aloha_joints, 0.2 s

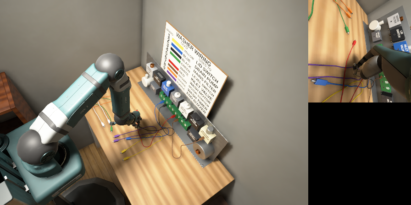R joints -6 62 119 -39 -33, 517 46 64, 13 -32 -94, 84 53 -6, 2, tips 15 32 124, 16 54 125, 6 45 63. Torso joints 860. Base. Camera 110 -425 1134, 44 40 -80, 73 -68 7
[-0.111, 1.087, 2.083, -0.688, -0.576, 0.02, 0.015, 0.032, 0.124, 0.016, 0.054, 0.125, 0.006, 0.045, 0.063, 0.860, 0.000, 0.000, 0.000]

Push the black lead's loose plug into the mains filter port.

[-0.106, 1.100, 1.861, -0.307, -0.334, 0.00, 0.017, 0.047, 0.119, 0.019, 0.038, 0.119, 0.006, 0.045, 0.063, 0.859, 0.000, 0.000, 0.000]
